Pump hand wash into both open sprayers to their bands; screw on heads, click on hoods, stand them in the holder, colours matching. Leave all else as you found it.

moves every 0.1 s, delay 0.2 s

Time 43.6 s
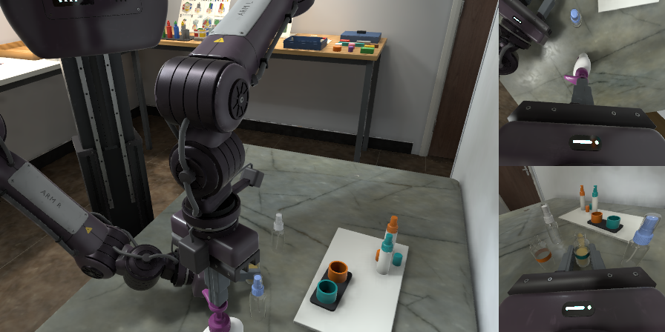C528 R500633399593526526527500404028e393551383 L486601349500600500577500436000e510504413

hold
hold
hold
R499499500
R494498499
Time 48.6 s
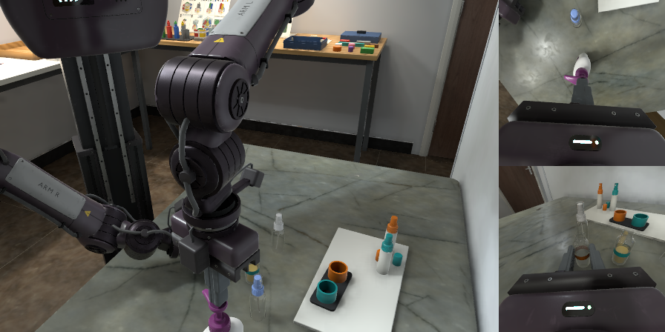C528 R495631417593527526527501404027e386552382 L486601349500600500577500436000e510504413

R484487470502516504500
R482491465502519504500
R481493463502520504500
R480493463502520505500
R480493463502520505500
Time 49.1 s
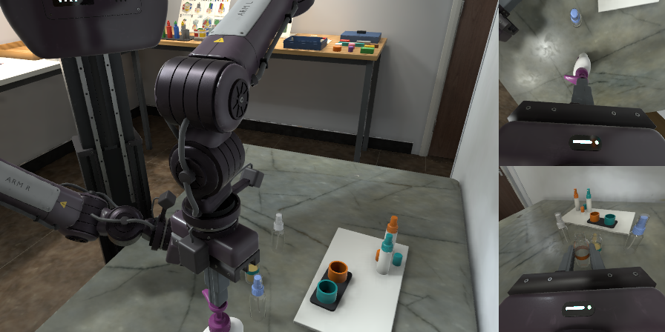C528 R488625401595533501500504400027e373549376 L486601349500600500577500436000e510504413

R480493463502521505500e484496497
R479493463502521505500
R479492463502520505500
R479493466502519505500
R482494470501517504500
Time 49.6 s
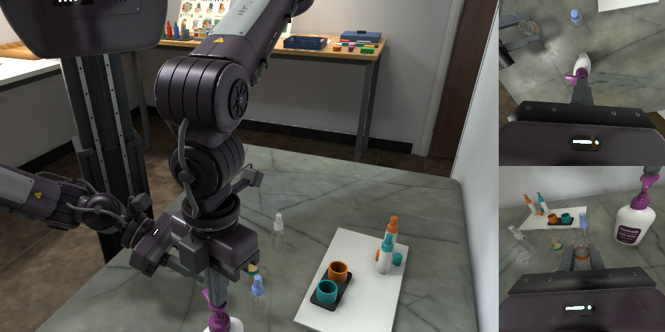C528 R477621382586541470465507407027e365547374 L486601349500600500577500436000e510504413

R487496479501512503500
R492497488500508502500
hold
hold
R500499501500500500500
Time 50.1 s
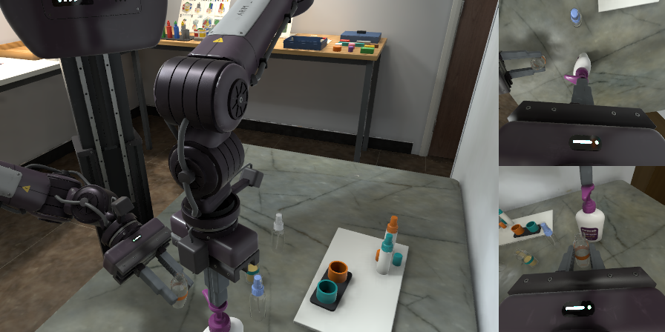C528 R469619368572548450440505420027e360546375 L486601349500600500577500436000e510504413

hold
hold
hold
hold
hold
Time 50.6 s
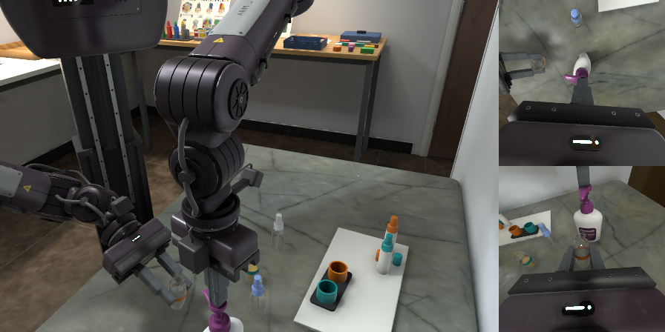C528 R469619367572548449440505420027e360546375 L486601349500600500577500436000e510504413

hold
hold
hold
hold
hold
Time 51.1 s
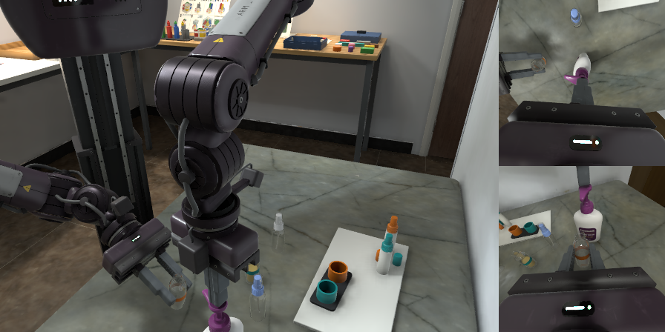C528 R469619367572548450440505420027e360546375 L486601349500600500577500436000e510504413

hold
hold
hold
hold
hold
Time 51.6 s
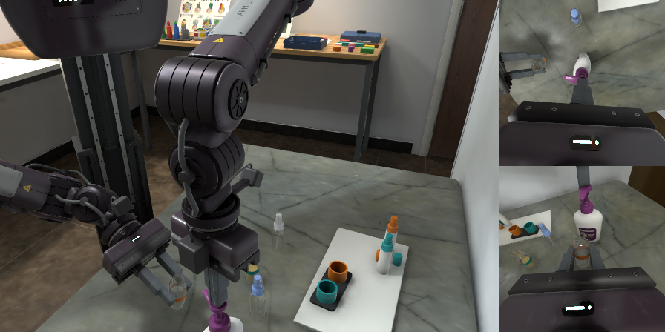C528 R469619367572548450440505420027e360546375 L486601349500600500577500436000e510504413

hold
hold
hold
hold
hold
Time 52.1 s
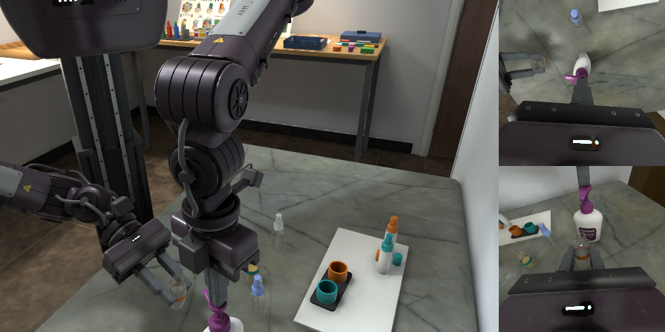C528 R469619368572548450440505420027e360546375 L486601349500600500577500436000e510504413

hold
hold
hold
hold
hold
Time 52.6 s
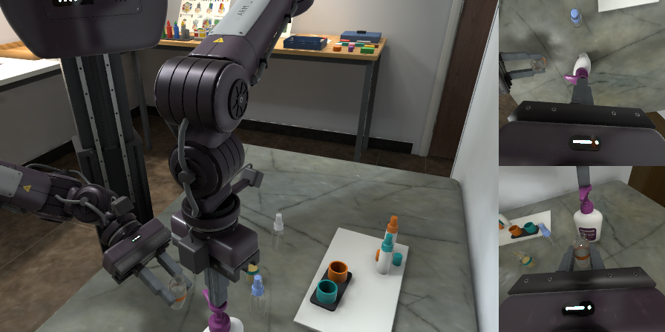C528 R469619368572548450440505420027e360546375 L486601349500600500577500436000e510504413

hold
hold
hold
hold
hold
